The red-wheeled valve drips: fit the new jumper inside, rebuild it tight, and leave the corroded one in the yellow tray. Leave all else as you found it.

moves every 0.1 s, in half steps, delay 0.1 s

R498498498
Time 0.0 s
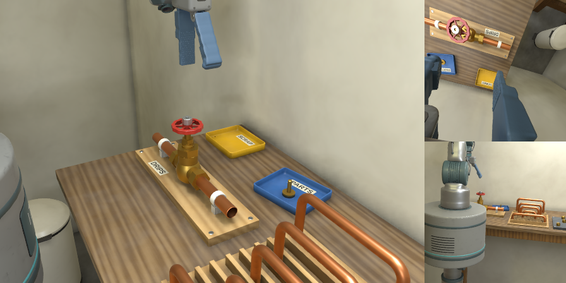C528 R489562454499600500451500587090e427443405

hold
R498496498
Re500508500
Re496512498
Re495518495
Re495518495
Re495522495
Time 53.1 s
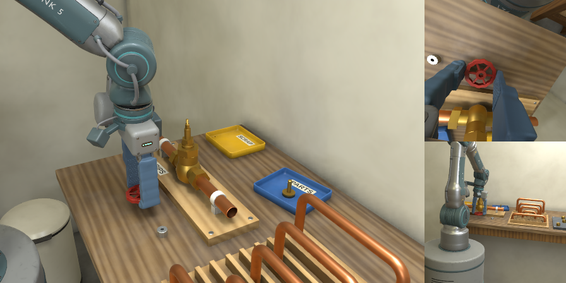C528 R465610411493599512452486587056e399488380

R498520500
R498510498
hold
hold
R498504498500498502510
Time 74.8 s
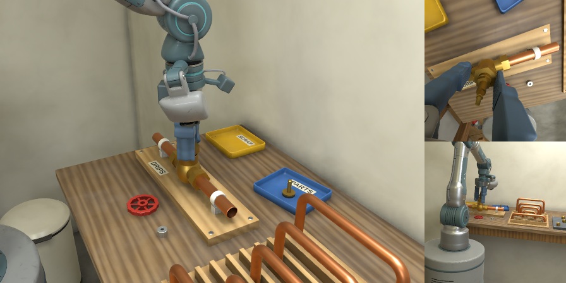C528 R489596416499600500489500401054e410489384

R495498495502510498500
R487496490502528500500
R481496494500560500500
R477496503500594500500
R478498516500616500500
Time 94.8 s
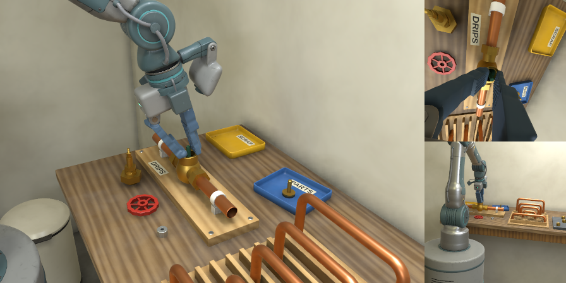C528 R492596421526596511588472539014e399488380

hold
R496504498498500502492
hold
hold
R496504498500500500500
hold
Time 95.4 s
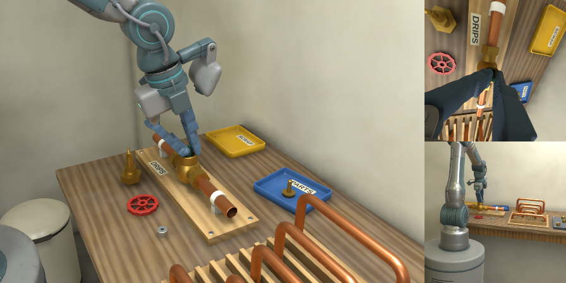C528 R492596421526596511588472539007e399488380

hold
R496490498
R496476500
R502464504498494500500
R504464515496484502500
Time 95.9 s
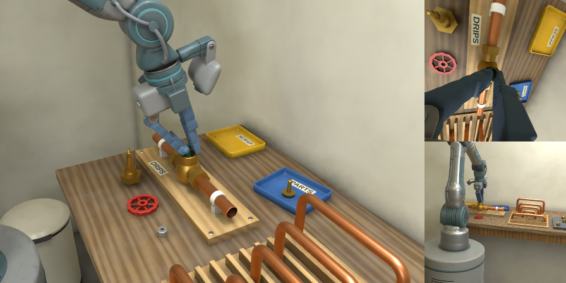C528 R492594421526596511588472539007e397488380

R516470538493458505500
R525478563489430509500
R535488581489408509500
R536494585491396509500
R534500587497392508500
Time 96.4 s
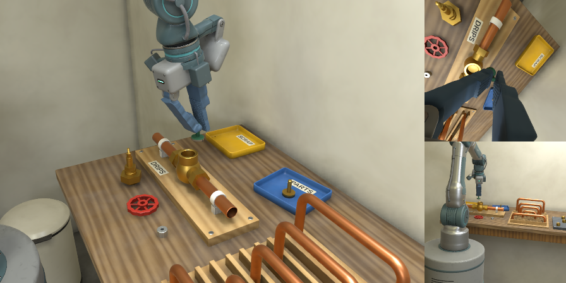C528 R497588432516598514563479575007e407489385

R534502587501392506500
R536506589507394505500
R538512591510400503500
R540526589512418501500
R539536583510438501500
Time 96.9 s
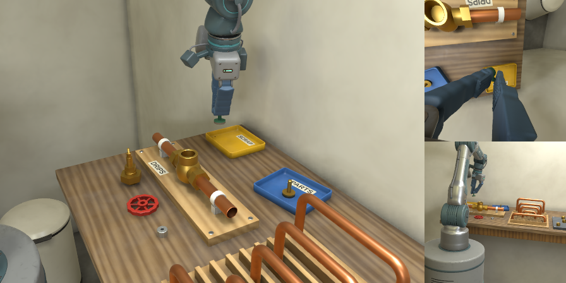C528 R506590455494598520480480596007e430498398

R529542560508464501500
R518540536
R507524513502498498500
hold
hold
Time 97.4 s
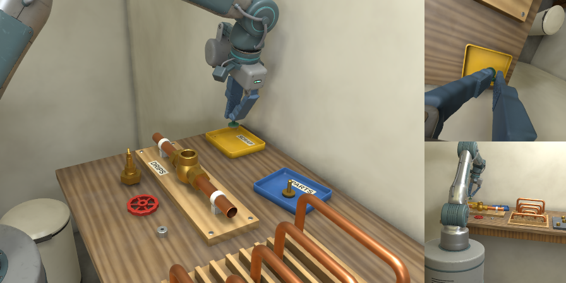C528 R513599469487597522453475585007e443508408

hold
hold
R500516498502500498500
R500534498
R500546498
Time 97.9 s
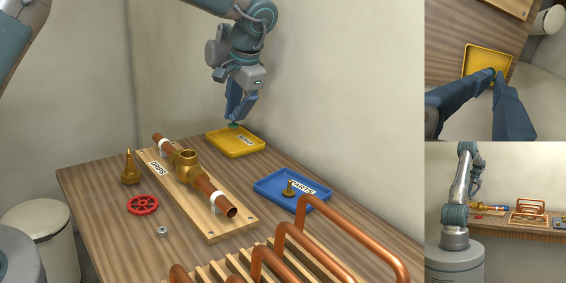C528 R513600469487597522453474584007e443508408

R500542500
R500532500
R498520500
R498508498
hold
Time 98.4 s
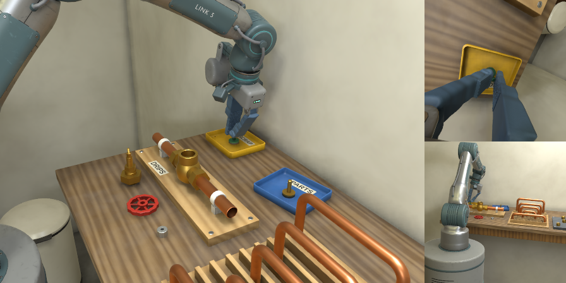C528 R513610469487597523453474584007e445510409

hold
hold
R498498500500500500511
hold
hold
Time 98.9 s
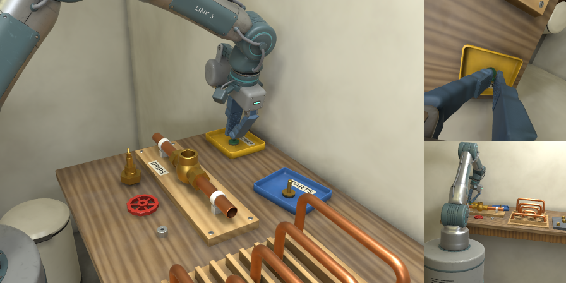C528 R513610469488597523453474584008e445510409

hold
R498498498
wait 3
R498482502
R498466498500500496500
R507450475500502480500
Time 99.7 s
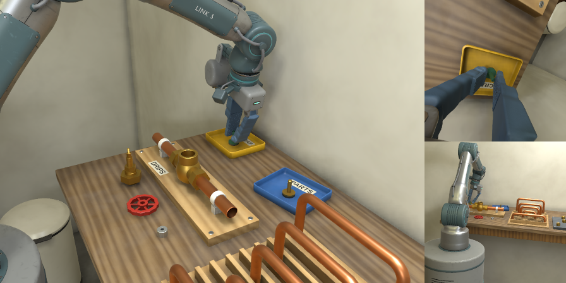C528 R513610469487597523453474584018e445510409

R520450446498504462514
R531460423499508441500
R539476410500510430500
R544484396499508437500
R549486387495504457500
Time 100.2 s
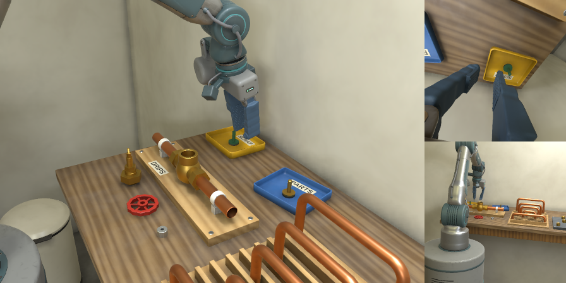C528 R519601455524595522451492587032e429497398

R554492381484502496500
R550498383476502533500
R549500389471502557500
R542504398473502561500
R529506421481502544500
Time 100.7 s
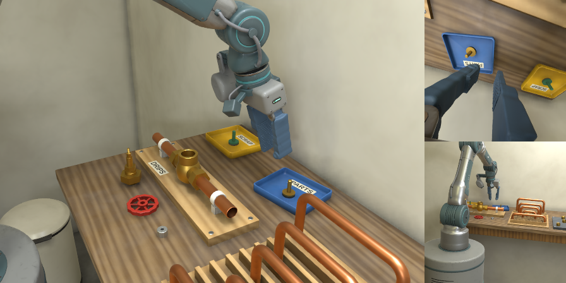C528 R532599428521597510451502587032e435499392

R518510448489500523500
R505506472
R502504486498500502500
R501500494
hold
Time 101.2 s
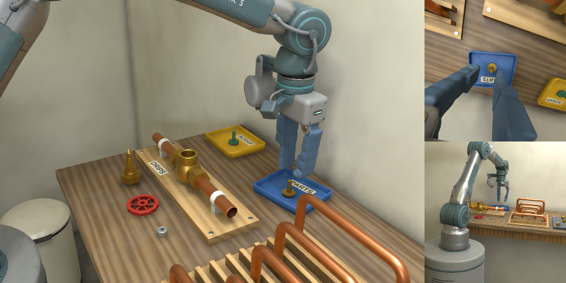C528 R537601415501600501451499587032e448507391

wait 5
R498498502
hold
hold
hold
R496512502498500502486
R496528502
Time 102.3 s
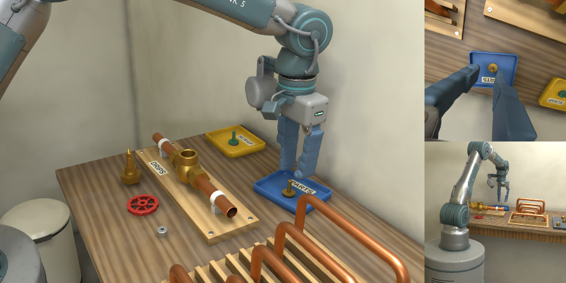C528 R537601415501600501451500587032e449507392

R496540502
R498540500
R498530498
R500520496
R498508496
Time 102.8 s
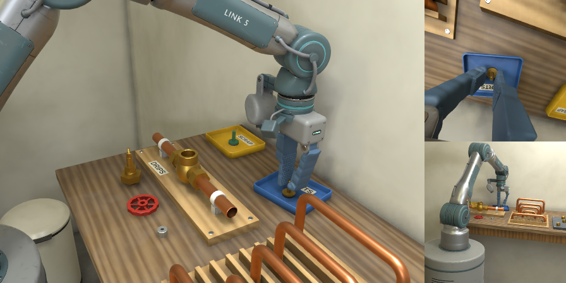C528 R537610415500600500451500587018e451509393

R498502498
hold
R498498500500500500489
hold
hold
hold
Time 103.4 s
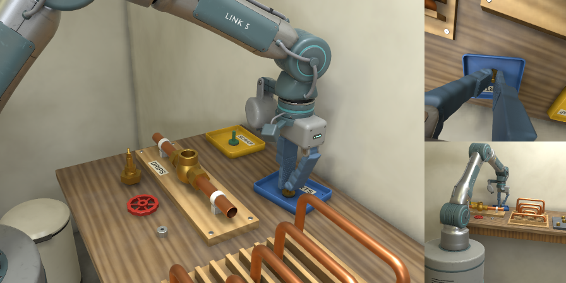C528 R537612414500600500451500587007e452510392

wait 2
R492474501
R481450504
R455428507
R426424512
R406430515
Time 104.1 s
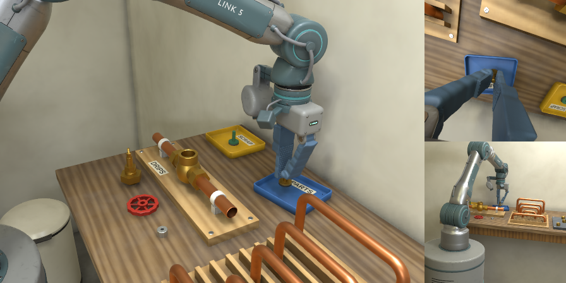C528 R534604415500600500451500587007e447506392

R397440516
R391452517
R389458517
R385468517
R389480517
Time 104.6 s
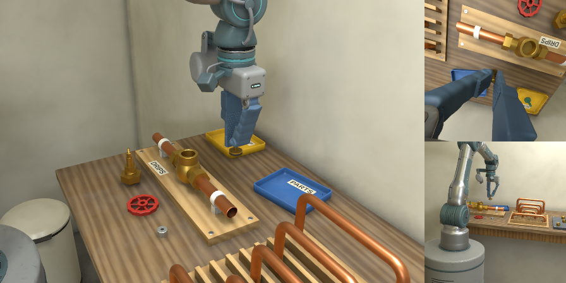C528 R509590419501600500451500587007e423493388

R412498514
R443512509
R469516504
R484510502
hold
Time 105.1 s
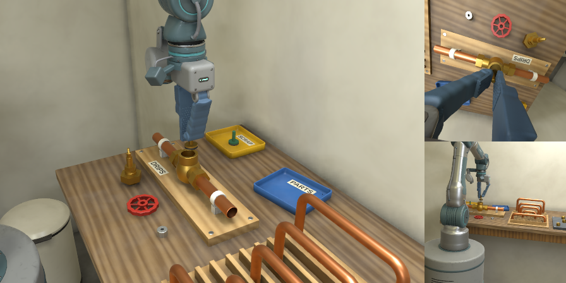C528 R490590421500600499451501587007e409489385

R496500500
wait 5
R498498498
hold
hold
hold
R498506500
R498516500
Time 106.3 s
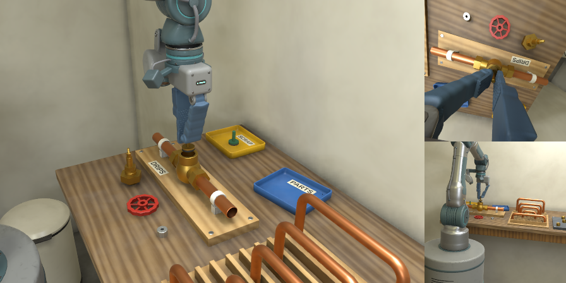C528 R489590421500600500451500587007e409489385

R498520500
R498514498500500498500
R500506498
hold
R498498500
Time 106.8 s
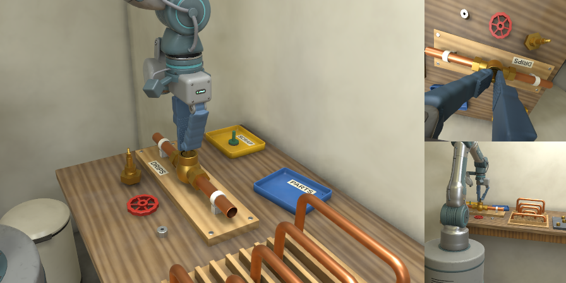C528 R489594421500600500451500587007e410490386

hold
hold
R498504500
R498510500500500500509
hold
hold
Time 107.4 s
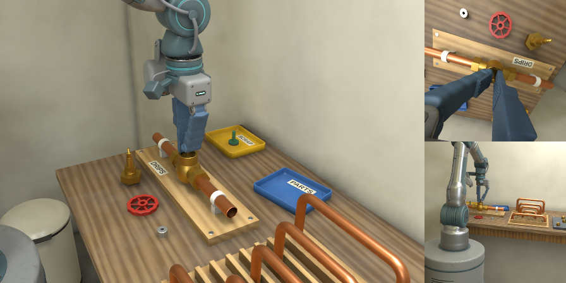C528 R489596421500600500451500587007e411490386

hold
hold
hold
R498484502
R491466505502500496537
R469454510510500479500
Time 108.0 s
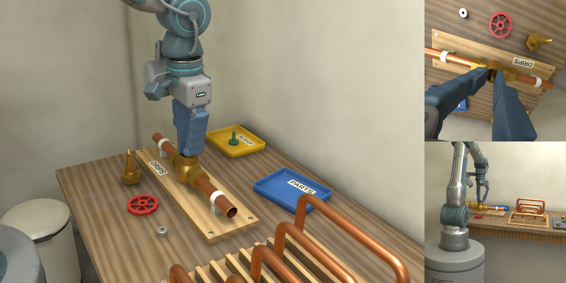C528 R489595422500600500451500587016e410490386

R440456517521500460500
R408468526525500455500
R394484532522498466500
R398500532501498506500
R408506528481500542500
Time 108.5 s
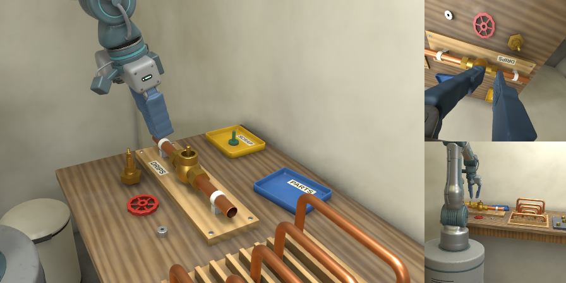C528 R473587426527595514451501587032e382488372

R433512522474500547500
R452516517482500532500
R471512507492500515500
R484506502497500508500
R492502499
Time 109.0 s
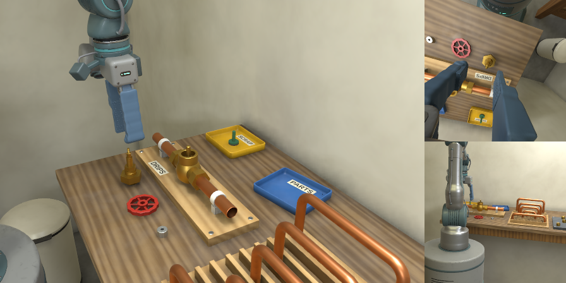C528 R457590431502600501451500587053e388487375

hold
R498498500500500502500
R498498500
hold
hold
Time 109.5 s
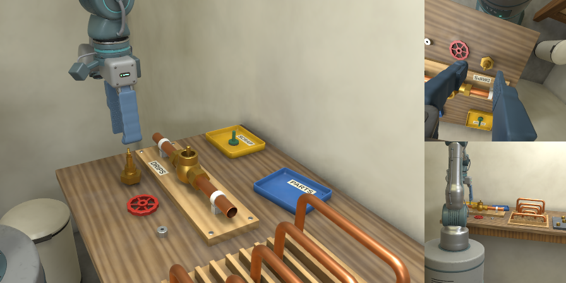C528 R456590432500600500451500587053e389487376

hold
R500516498
R500534498
R500546498
R498546500
R498546498
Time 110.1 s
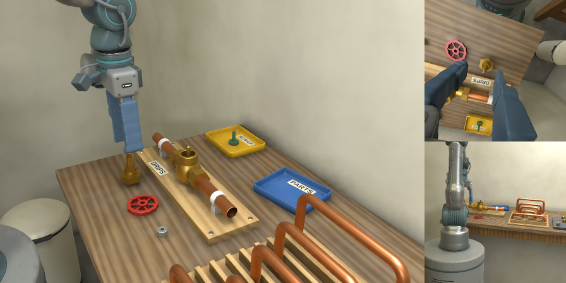C528 R457596432500600500451500587053e391487378

R498546498
R498546498
R498546500
R498544500
R500540498
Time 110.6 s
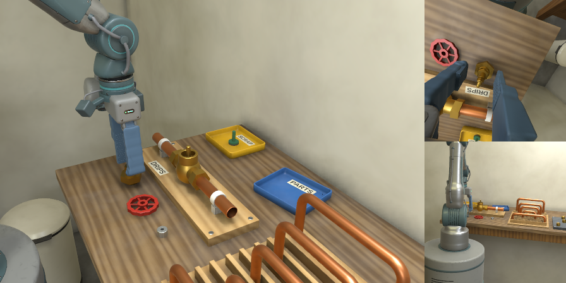C528 R456609431500600500451500587053e397488383

R503526492
R503514488
R503502490
hold
hold
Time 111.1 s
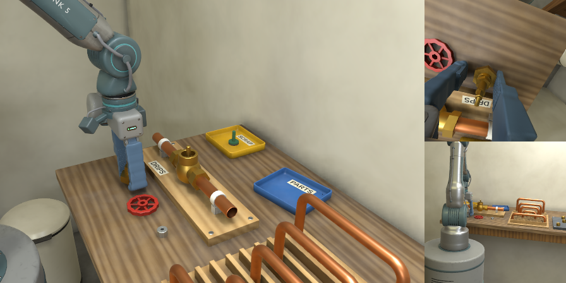C528 R457615430500600500451500587053e401488385

R498498500500500500460
R498498500500500500460
R498498500500500500460
hold
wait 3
R498498498500500500460
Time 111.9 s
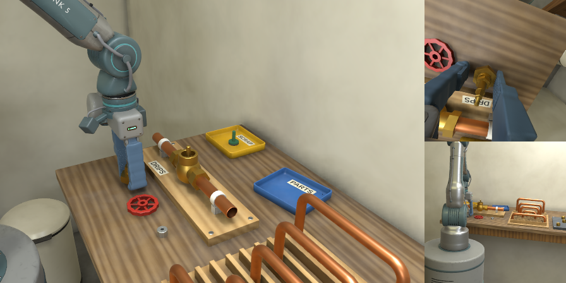C528 R457615430500600500451500587041e401488385

R498498498500500500490
R498498498500500500490
R500498498500500500490
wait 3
R498498500
hold
hold
R498478498500488500500
R498456496500472500500
